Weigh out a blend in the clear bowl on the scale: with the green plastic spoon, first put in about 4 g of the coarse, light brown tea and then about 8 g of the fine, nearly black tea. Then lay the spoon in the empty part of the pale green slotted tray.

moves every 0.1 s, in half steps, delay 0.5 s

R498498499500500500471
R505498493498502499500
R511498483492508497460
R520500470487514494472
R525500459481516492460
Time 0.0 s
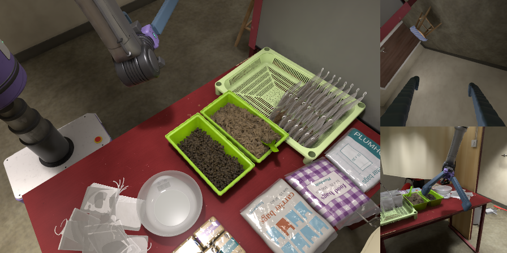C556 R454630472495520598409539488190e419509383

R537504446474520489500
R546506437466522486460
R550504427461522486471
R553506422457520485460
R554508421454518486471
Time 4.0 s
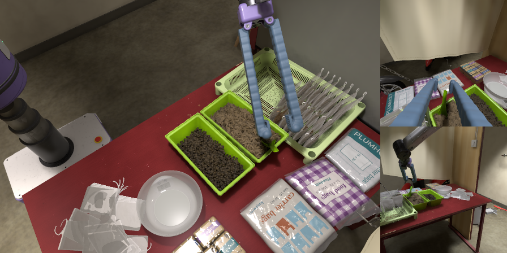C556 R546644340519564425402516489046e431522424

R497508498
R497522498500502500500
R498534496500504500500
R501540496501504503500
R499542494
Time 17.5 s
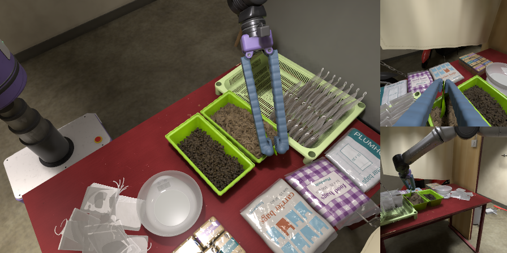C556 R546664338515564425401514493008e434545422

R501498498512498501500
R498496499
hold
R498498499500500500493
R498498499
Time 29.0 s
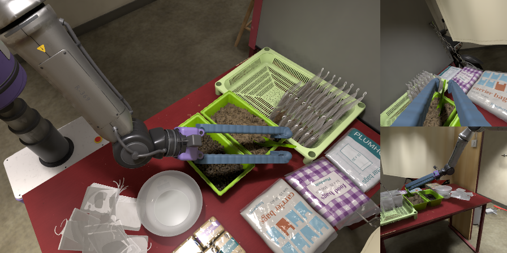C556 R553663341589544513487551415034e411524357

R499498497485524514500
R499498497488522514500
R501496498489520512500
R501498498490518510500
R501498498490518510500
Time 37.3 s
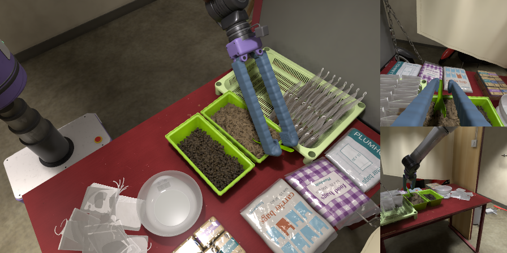C556 R552665340534564431415490449034e432528419

hold
R500498500503498502500
R503500499507498507500
R506502499512498511500
R507504500514496512500
R507504500514494512500
R507504500514496512500
R506504499512496511500
R506500499510496507500
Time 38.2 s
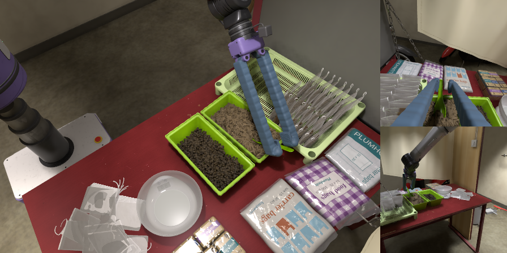C556 R552665340531569434416488447034e432528417

R504496501505498503500
hold
hold
R498496499
hold
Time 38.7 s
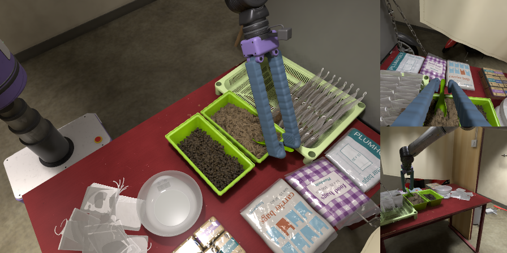C556 R554667340526579444419486443034e432533412

hold
hold
hold
hold
hold
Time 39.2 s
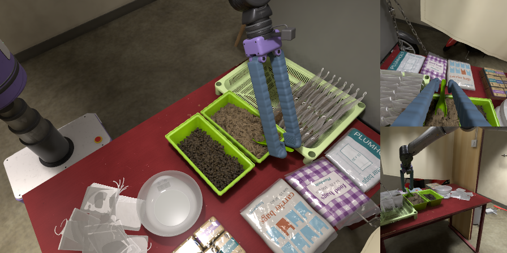C556 R555667340525579444419485443034e432534412

hold
R498496499500500500489
hold
hold
hold
R498496499500500500494
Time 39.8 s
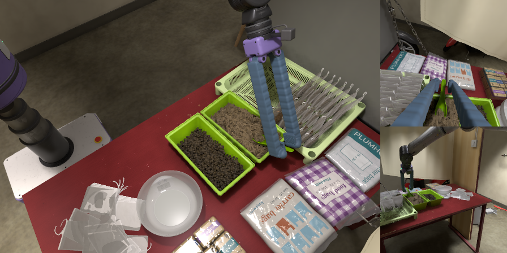C556 R555667340525579444419485443034e432534412

hold
hold
hold
R500498500501500498493
hold
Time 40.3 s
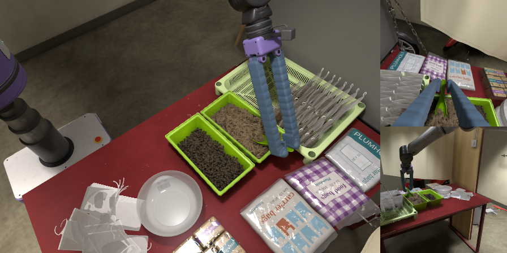C556 R554667340525579444419485443017e432534412

R498498499500500500494
hold
hold
hold
R498496499
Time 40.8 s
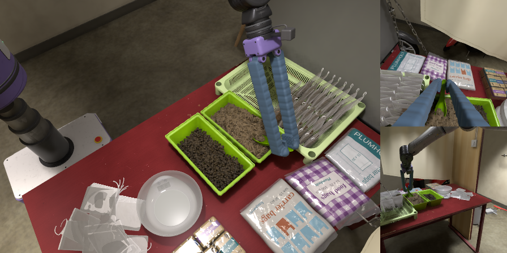C556 R555667340526579445419486442010e432533411

hold
hold
hold
hold
hold
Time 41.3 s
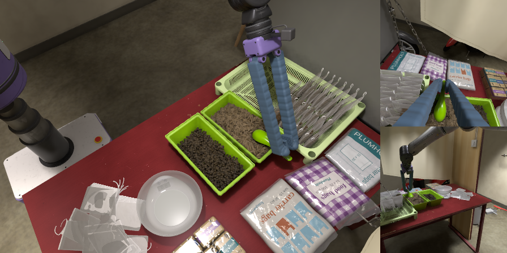C556 R555667340526579444419486443010e432533412

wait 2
R497492498498496496504
R494488498497494491509
R491484499496490485500
R492486497497490483504
R493490500501490484500
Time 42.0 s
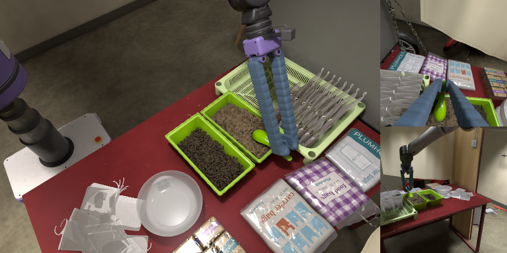C556 R555667340526579444419486443010e432533412

R494492498504490483500
R492492497506492485505
R492494497509492487500
R494494498512492486500
R492494497513494487500
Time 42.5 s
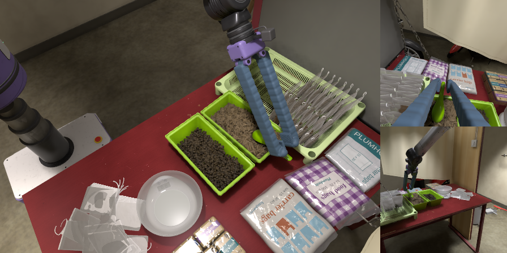C556 R553665340540573445423494436023e429517410

R495494497513496487500
R495494497514496490500
R495498497516496491500
R495496497514496490500
R495496497514496490500
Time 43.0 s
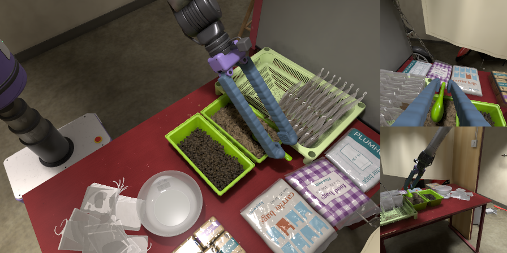C556 R552664340554570454428510431028e425508403

R496496495516496491500
R496496495516498491500
R498498496516498491500
R498500496516496491500
R498500496517496490500
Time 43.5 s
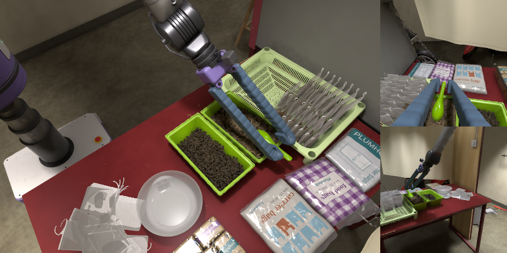C556 R551664339563570465433527431028e421504394

R496498495517496490500
R498498499518496491500
R498500496521496490500
R498500496521496490500
R498500496524494490500
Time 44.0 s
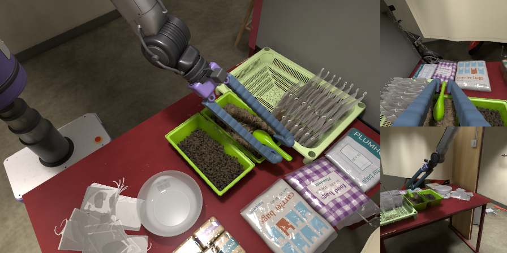C556 R550664338569568476436540434028e418503385

R498500499526492491500
R498502496527490492500
R498502496527490492500
R499502497530488491500
R499504497532486493500
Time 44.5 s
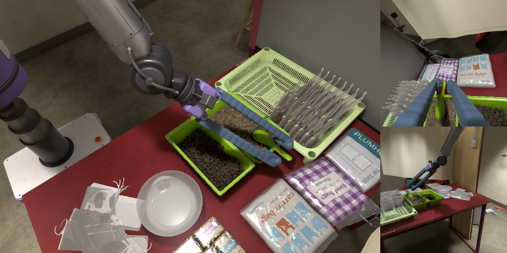C556 R550665337575565490443557441028e414506373

R499504497531484494500
R499506497528480495500
R501508496524480497500
R501508496518484495500
R500504500511488495500
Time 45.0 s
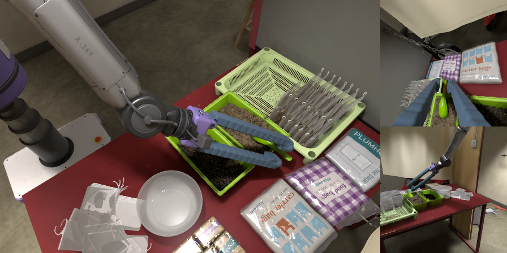C556 R550666336579560514451574454028e409518357

hold
hold
hold
hold
hold
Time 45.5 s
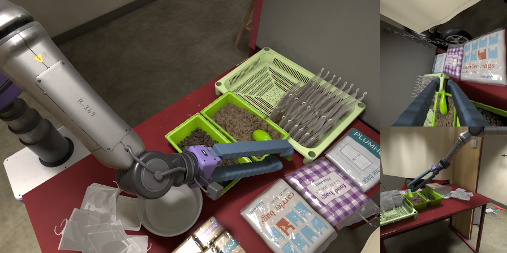C556 R550668336575554537459583462028e405539345

hold
R498498499
hold
hold
hold
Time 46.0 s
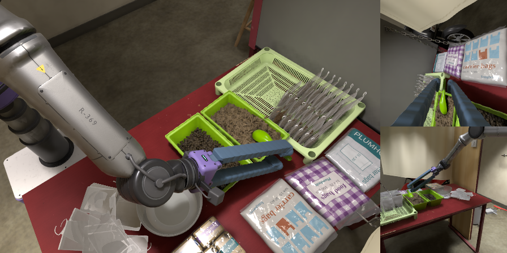C556 R550669336576553537460583462028e405540345

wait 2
R505500503
R511506505
R514510507
R517512507501502498497
R517512507
R519512508
R516510509
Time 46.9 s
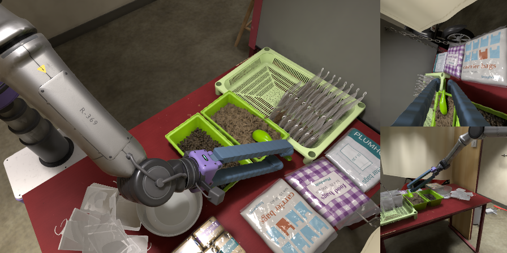C556 R552670336576554538460583462028e406542345

R512508508
R506502502
hold
hold
hold
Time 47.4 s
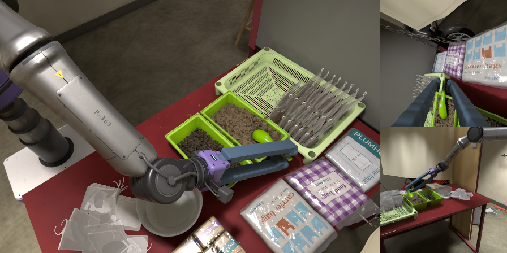C556 R556674339576553537460584462025e407548347

hold
R500496500500500500475
hold
hold
hold
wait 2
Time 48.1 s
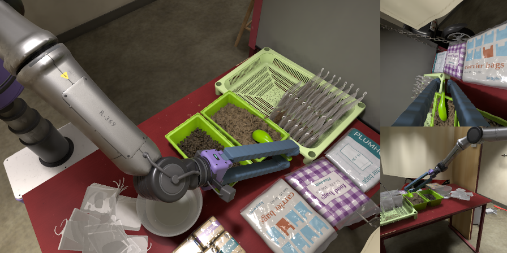C556 R557674339576553537460584462025e408549348

hold
hold
hold
hold
hold
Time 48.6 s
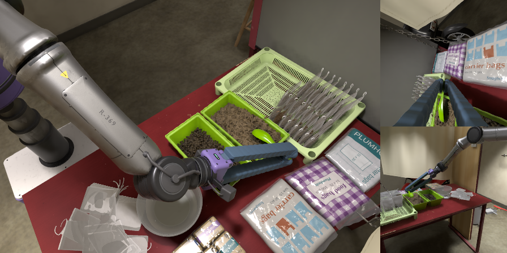C556 R557673339576553537460584463001e408549348

hold
hold
hold
hold
hold
hold
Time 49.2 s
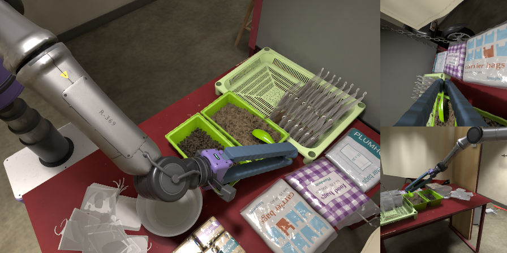C556 R557673339576553537460584463001e408549348

hold
hold
hold
hold
hold
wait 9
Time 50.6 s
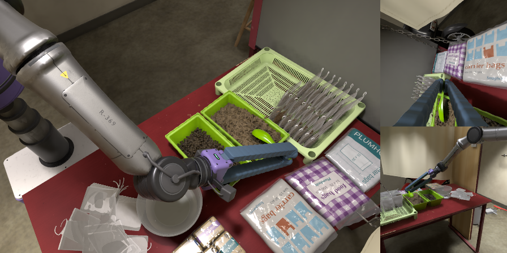C556 R557673339576553537460584463001e408549348

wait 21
R498488499
R497474501
R496458502497498501500
R497450505494496501500
R489444512488490499500
R481440521482486498500
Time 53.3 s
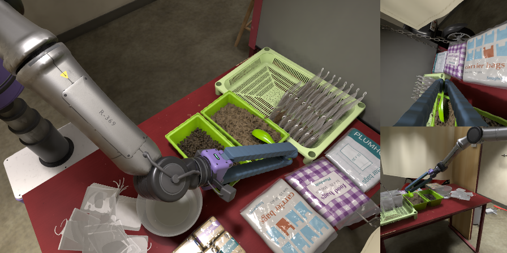C556 R557673339576553537460584463001e408548348

R476440527475480497500
R473444532469476496500
R472452534467474495500
R471460536468472493500
R472468534471470492500
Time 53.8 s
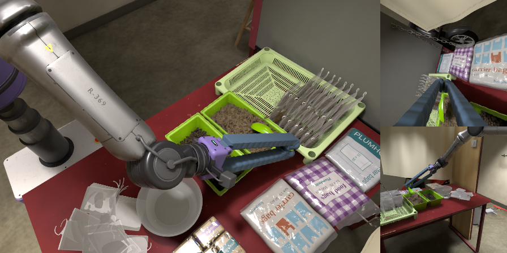C556 R555660341576554536465581453001e407531350

R471474536471470492500
R470478533472470491500
R470480533474470489500
R472484534475468490500
R471484536475468490500
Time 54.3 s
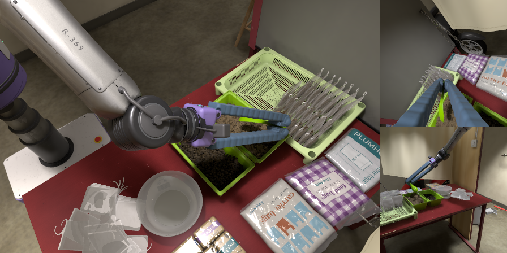C556 R547648350572560536484564425001e406511355

R471486536475468487500
R472488534476468486500
R472488534477468487500
R472490534479468485500
R471492536479466485500
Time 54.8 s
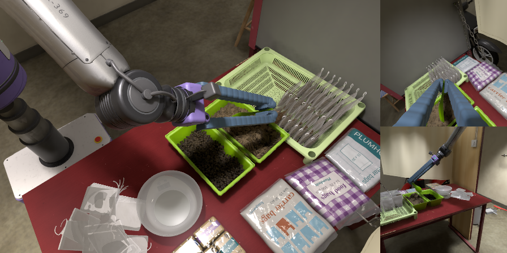C556 R539644360567563540516540410001e404501359

R469494535480466484500
R470494533481466485500
R472496534482468483500
R472498534484468481500
R471500536485466480500
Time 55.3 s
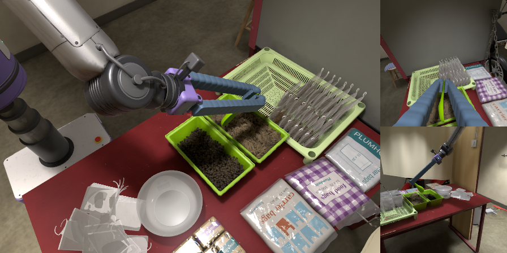C556 R532642369564562545544518412001e403495360

R469500535485466480500
R469502535486466478500
R469504535486468478500
R472504534487468477500
R472506534490468476500
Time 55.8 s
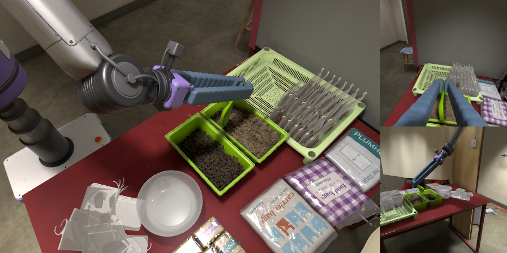C556 R524641378560560553570493429001e402495360

R471508536491468474500
R469512535492468473500
R469516535493468471500
R470522533495470472500
R473530532498472472500
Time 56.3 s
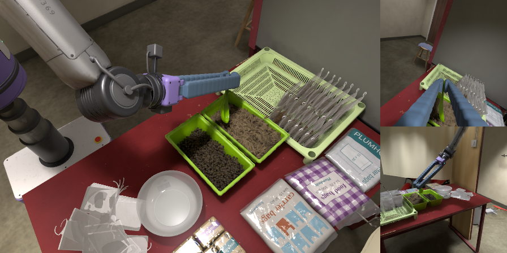C556 R516643388555556562583468455001e403498358

R474538531500474471500
R478546526501478474500
R484548520502484479500
R489544512502492487500
R494536505
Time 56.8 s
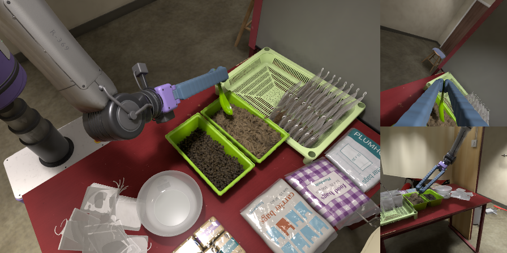C556 R508650398548546575580442484001e405511354

R497528501
R500522500
R501518498
hold
hold
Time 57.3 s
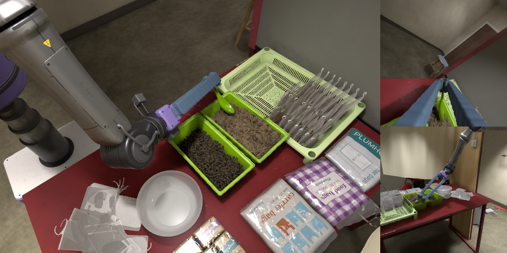C556 R505662402545538580573432491001e408530351

hold
R499498502
R499498502500498500500
hold
hold
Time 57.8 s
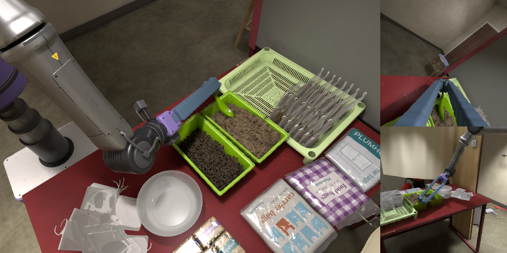C556 R505666402546539580573432491001e408533350

hold
hold
hold
hold
hold
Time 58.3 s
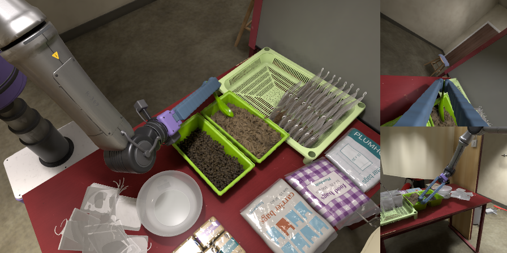C556 R505666402545539580573432492001e408534351

hold
hold
hold
hold
hold
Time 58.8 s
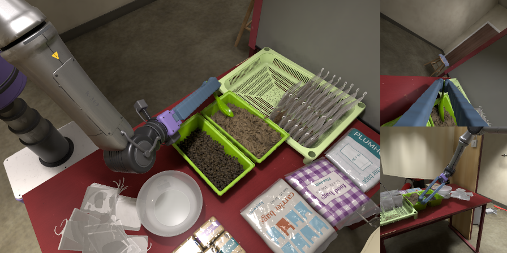C556 R505666402545539580573432492001e408533350

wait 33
R500498500500500500510
R500498500500500500507
hold
hold
R498496499498502499500
R498498499493508500500
R501496498487512501500
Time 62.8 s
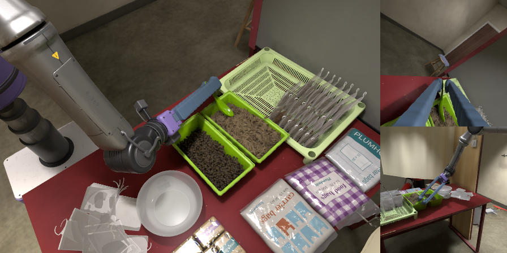C556 R505666402545539580573432492013e408534351

R501496498482516502500
R501498498478520504500
R498498499475522505500
R498498499473522504500
R498498499474522506500
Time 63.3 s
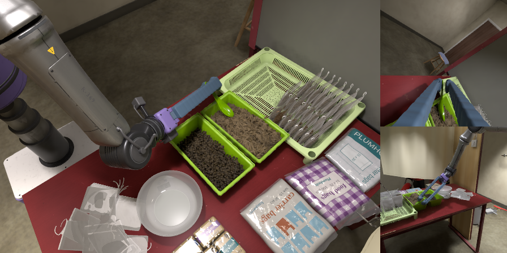C556 R505666402551544574572431491013e408527352

R499498497474522506500
R501498498473522504500
R500498500475522505500
R498498499475522505500
R499498497475522505500
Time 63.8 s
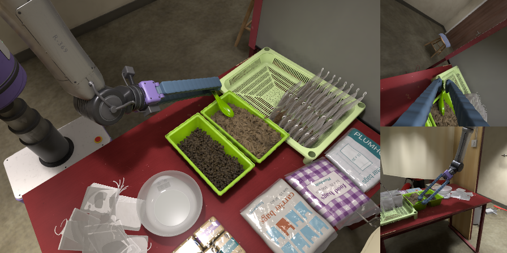C556 R505666402562558553572431491013e408503364

R499498497476522503500
R501498498478522504500
R501498498478522504500
R501496498476522503500
R502496497476522503500
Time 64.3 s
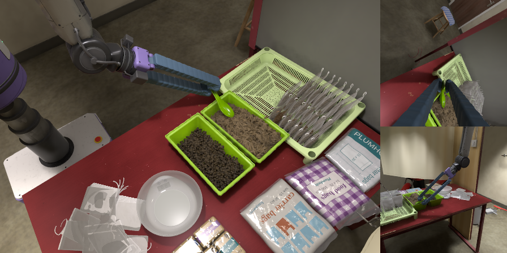C556 R505667401568569524572431492013e411488384

R502496497476522503500
R502496497474522502500
R501496498474524502500
R502496497474524502500
R502496497476524500500
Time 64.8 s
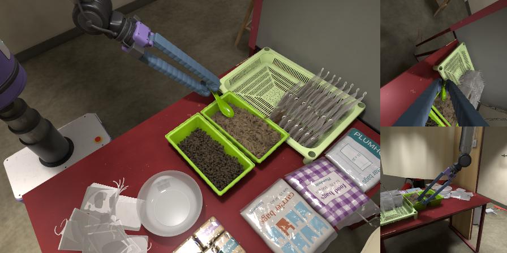C556 R505667401568573496573432492013e415482408

R504496498476524500500
R504496498474524502500
R502496497476522503500
R501496498480520501500
R501496498483516500500
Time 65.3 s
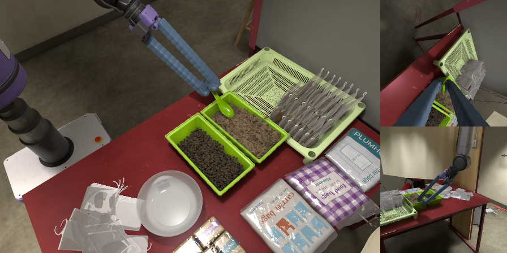C556 R505667400563571468573432492013e418485433

R501496498488510499500
hold
R498496496498502499500
R499496497500500500487
R500496500500500500500
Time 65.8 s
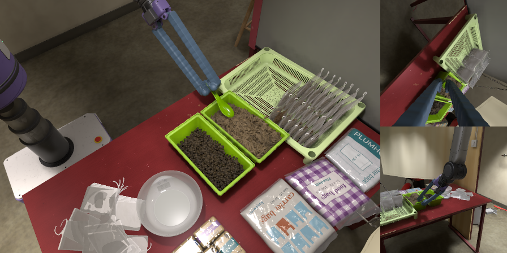C556 R505667400553564444573432492013e421494453

hold
R500496500
hold
hold
hold
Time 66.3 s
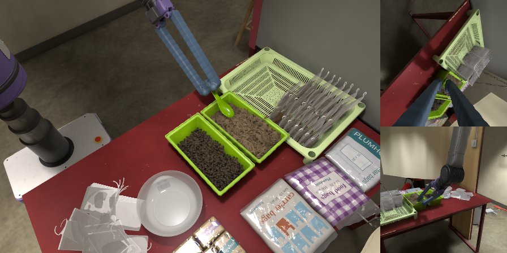C556 R505667399552563442573432492004e421496455

hold
hold
hold
hold
hold
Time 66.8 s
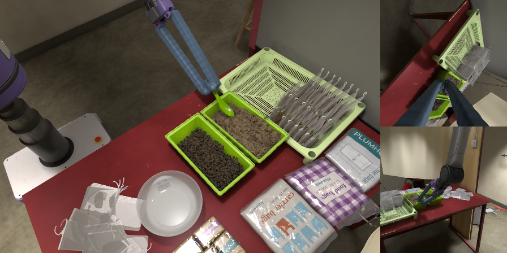C556 R505667400552563442573432492004e421496455

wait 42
R501494498507504497500
R502492497512508496500
R503488495517512497500
R506488495521516495500
R507486493525518495500
R508486491525518495500
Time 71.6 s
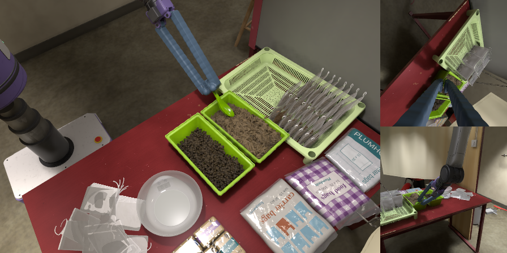C556 R505666400552563442572432490004e421495455

R507486490526518494500
R508486488526518494500
R507490486525516495500
R510494482522514496500
R514504480517510497500
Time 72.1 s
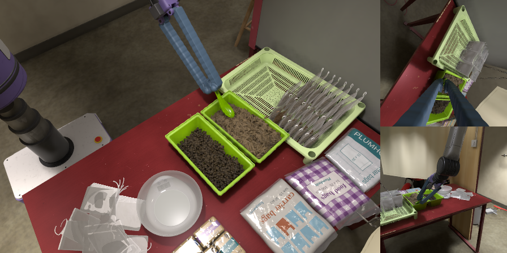C556 R507664398546571448566433466004e419487448

R516510477512508496500
R516514472511506495500
R515512471508504496500
R516510472505504496500
R518506474
